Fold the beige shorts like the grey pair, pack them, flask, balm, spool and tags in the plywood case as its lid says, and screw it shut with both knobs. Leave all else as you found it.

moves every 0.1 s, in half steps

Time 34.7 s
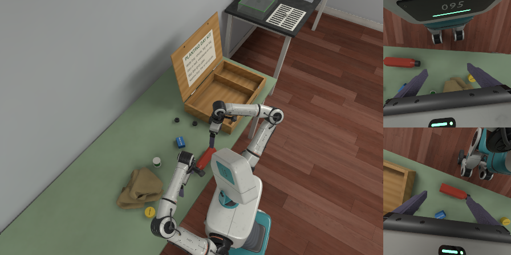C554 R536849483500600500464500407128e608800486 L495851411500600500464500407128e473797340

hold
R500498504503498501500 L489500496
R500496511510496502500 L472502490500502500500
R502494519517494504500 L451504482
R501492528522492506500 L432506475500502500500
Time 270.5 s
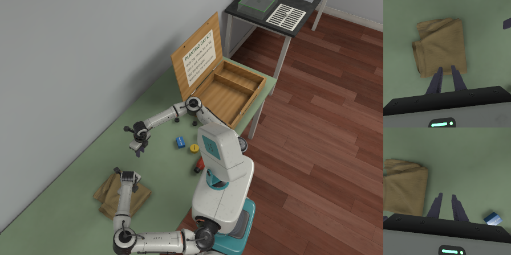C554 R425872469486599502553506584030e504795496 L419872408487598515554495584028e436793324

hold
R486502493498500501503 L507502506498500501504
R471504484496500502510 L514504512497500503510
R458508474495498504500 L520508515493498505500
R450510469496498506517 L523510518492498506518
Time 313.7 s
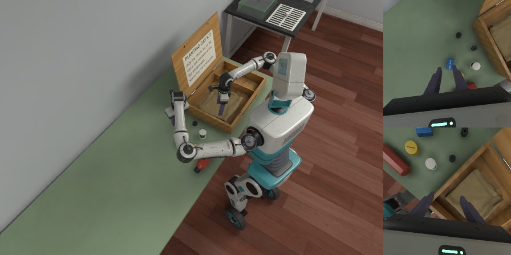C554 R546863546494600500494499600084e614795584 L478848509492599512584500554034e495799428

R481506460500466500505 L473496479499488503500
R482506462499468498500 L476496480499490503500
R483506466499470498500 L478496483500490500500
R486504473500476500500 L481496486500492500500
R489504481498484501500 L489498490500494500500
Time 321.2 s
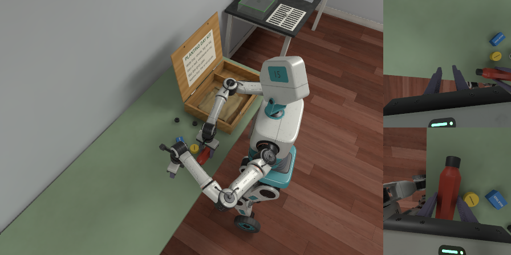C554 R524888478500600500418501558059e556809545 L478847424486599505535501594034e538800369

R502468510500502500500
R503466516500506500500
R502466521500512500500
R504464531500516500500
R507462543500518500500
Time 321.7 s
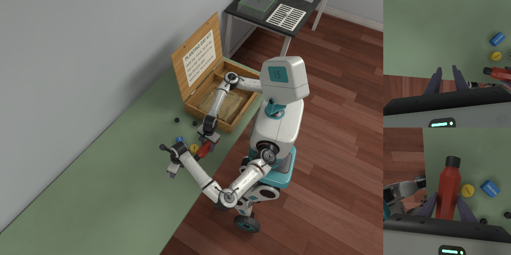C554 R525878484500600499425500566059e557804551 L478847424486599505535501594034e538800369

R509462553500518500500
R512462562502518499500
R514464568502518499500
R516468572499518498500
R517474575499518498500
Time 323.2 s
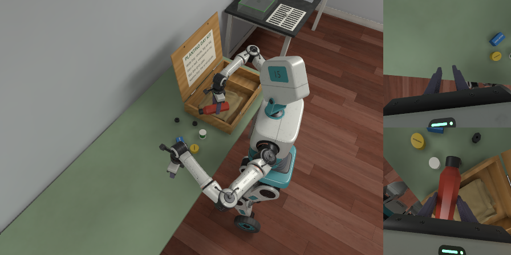C554 R540865547500600499472501596059e593797602 L478847424486599505535500594034e538800369

R527498597502524499500
R528498597502522499500
R531498598502522499500
R530498596502522499500
R529498594500522500500e571506519
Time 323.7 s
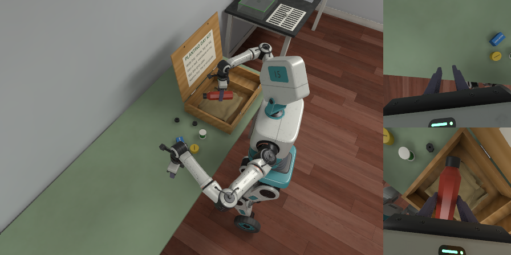C554 R549865577500600500496500600059e614800612 L478847424486599505535501594034e538800369

R531498591500522500500
R531498587502524499500
R532498584502522499500
R533500582502520499500
R535502581500518500500
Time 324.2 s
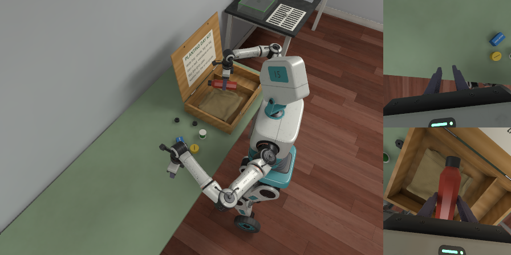C554 R558865601500600500517500598059e631804615 L478847424486599505535501594034e538800369

R535502581500518500500
R537502582502518499500
R539502581502518499500
R538504579500518500500
R538506577502518499500
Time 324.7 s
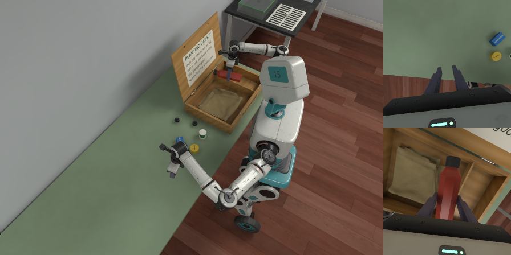C554 R568866621500600499533501595059e642807615 L478847424486599505535501594034e538800369

R535506572502518499500
R535506566502518499500
R532506558502518499500
R527506552501516502500
R523508543501512502500
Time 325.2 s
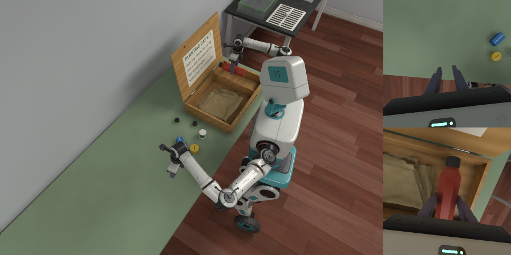C554 R578868640500600499549501587059e647809614 L478847424486599505535501594034e538800369

R520510537502510499500
R516512532
R515514530500504500500
R516516528
R514518522500502500500
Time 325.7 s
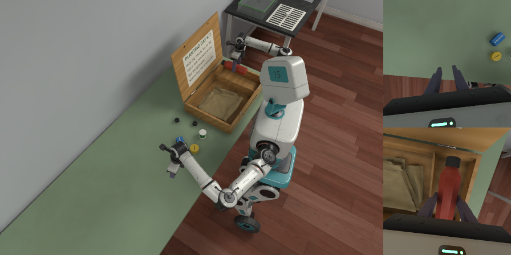C554 R582872649500600499553501585059e648809614 L478847424486599505535501594034e538800369

R512518517
R510518513502502499500
R506516508
R504510505500502500500
R503504501
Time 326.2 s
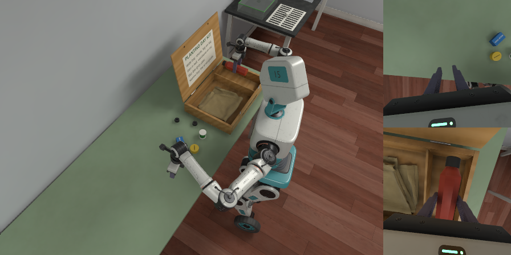C554 R584877652500600500555500584059e649810614 L478847424486599505535501594034e538800369

hold
hold
R499504503
R501510506
R501518508
R501524506501500502500
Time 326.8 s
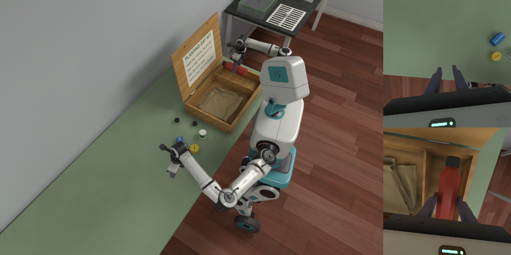C554 R584879653500600500555500584059e648810614 L478847424486599505535501594034e538800369

R501528506
R500532504
R499536503
R500538500
R502540499e494498501 Le502500499
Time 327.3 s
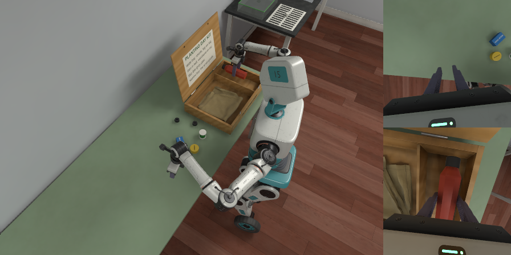C554 R584889654500600500555500584059e648812614 L478847424486599505535501594034e538800369

R500536500
R498528501
R502522499
R501510502
R500502500
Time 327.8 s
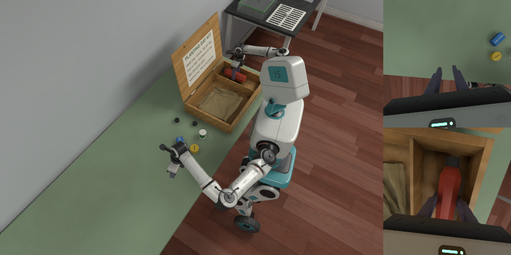C554 R585896654499600500555500584059e646812614 L478847424486599505535501594034e538800369

hold
hold
hold
R501502502
R501504502
R500504500
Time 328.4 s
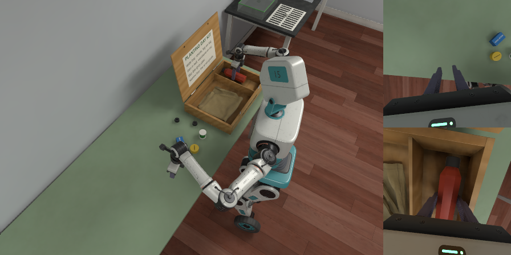C554 R585897654499600500555500584059e646812614 L478847424486599505535501594034e538800369

R499504498
R502504499
R502506499
R500506500
R500504500
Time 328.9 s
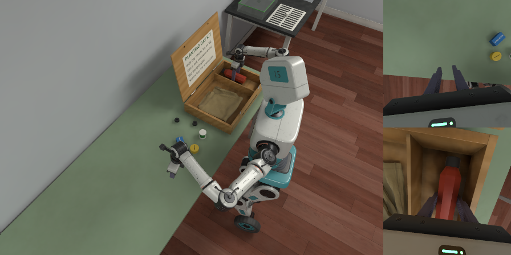C554 R585899654500600500555500584059e646812614 L478847424486599505535501594034e538800369

R500504500
R500504500
R500498500
hold
hold
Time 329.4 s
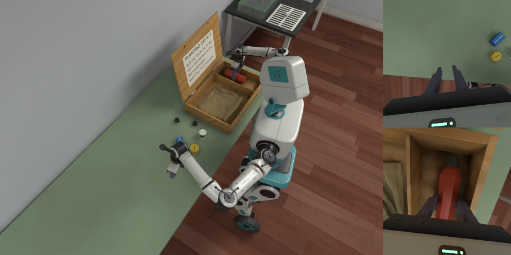C554 R585899654500600500555500584059e646812614 L478847424486599505535501594034e538800369

hold
hold
R500500500
R500500500500500500510
R500500500500500500508
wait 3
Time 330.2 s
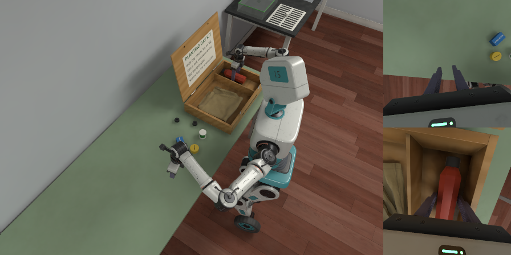C554 R585899654499600500555500584067e646812614 L478847424486599505535501594034e538800369

hold
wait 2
R500488500
R500472500
R501458497501500497500
R501448497
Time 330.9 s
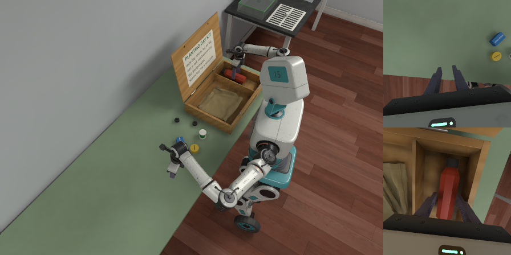C554 R585892654500600501555499584067e647812614 L478847424486599505535501594034e538800369

R499444498
R500446500
R500456500
R499468498
R499484498
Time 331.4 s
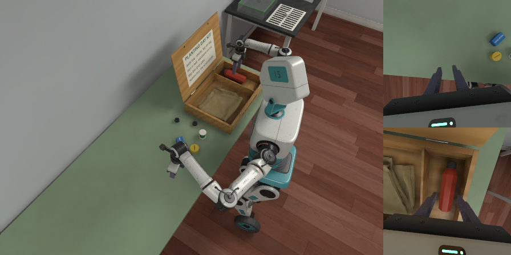C554 R585880653500600501555499584067e648810614 L478847424486599505535501594034e538800369

R500496500
hold
hold
R499496494
R497490488
R492482482500498500500
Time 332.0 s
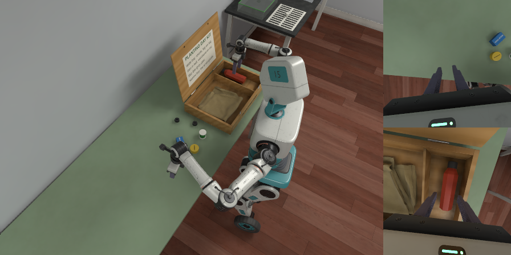C554 R584879652501600500555499584067e649810614 L478847424486599505535501594034e538800369

R489478474
R486476467498498501500
R484476463498498501500
R483480460500498500500
R479484457500498500500
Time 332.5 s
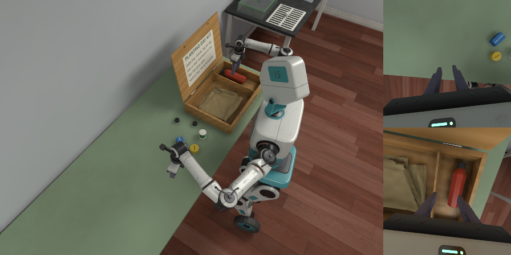C554 R581873644500600500553500585067e649809614 L478847424486599505535501594034e538800369

R478488453498496501500
R476494449498494501503
R476496443500492500500
R471496438500492500500
R467496434498492501500
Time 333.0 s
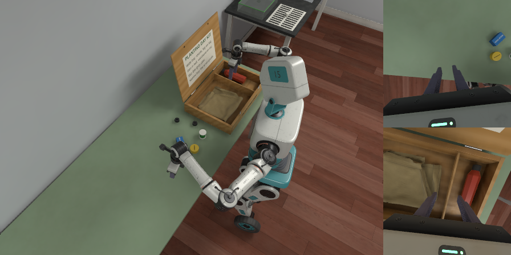C554 R574870628500600501548499588069e647809614 L478847424486599505535501594034e538800369

R466496430498492501500
R464498426500492500500e468488503
R461498423500492500500e462482503
R459496420498492501500
R457496416497492499504
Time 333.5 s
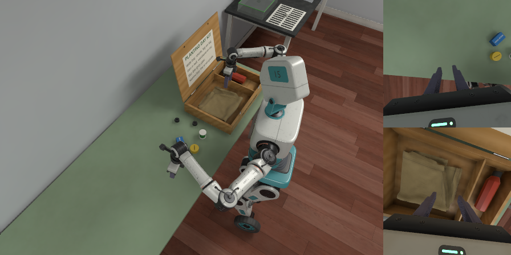C554 R563869607500600500541500591070e638806615 L478847424486599505535501594034e538800369

R455498415497490499500
R454498413498490501505
R456498412500492500500
R456498412500492500506
R453500411498492501500e425480482
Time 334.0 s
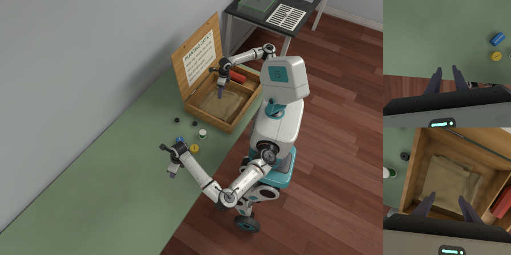C554 R552869585501600500534499594076e619803613 L478847424486599505535501594034e538800369

R453498411498492501500e425480478
R456498412499492503500
R457500414501492502500
R456498417500492500503
R457500416498492501500
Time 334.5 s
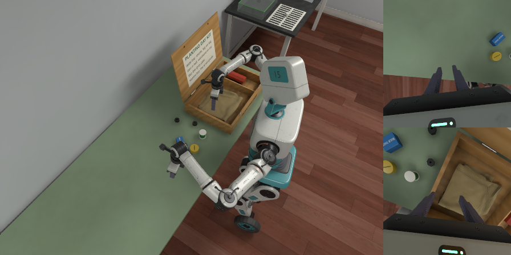C554 R538868558500600501526499597079e596799605 L478847424486599505535501594034e538800369

R460502417498492501500
R461502419498492501500
R457506416498492501500
R457510414500492500500e437496440
R458514413501492502500
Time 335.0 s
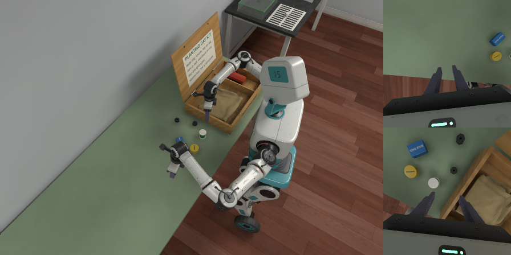C554 R527870535501600500518500598079e577799589 L478847424486599505535501594034e538800369

R458516413499492503500
R460518417498492501500
R461520423498492501500
R464522431499492503500
R469520437501492502500
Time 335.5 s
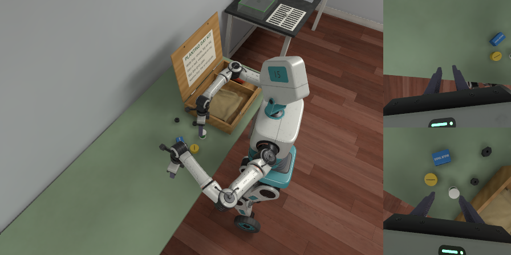C554 R517875514501600500511500599079e563802570 L478847424486599505535501594034e538800369

R473522446
R476524454499498503500
R479526461
R481528467
R484530472500500500500
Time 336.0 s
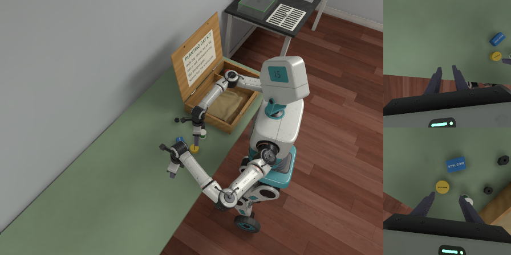C554 R509882500500600500508500600079e558807556 L478847424486599505535501594034e538800369

R485528476
R488522483
R494516492
R498510496
hold
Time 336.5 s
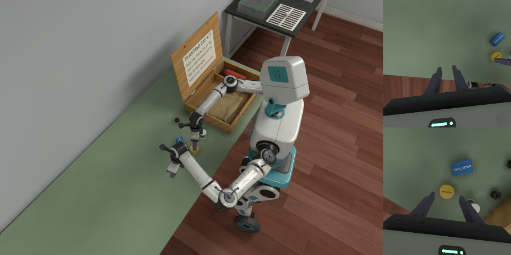C554 R507888496500600500508500600079e557810551 L478847424486599505535501594034e538800369

hold
hold
R498506501
R497516499
R497524499
R497530499
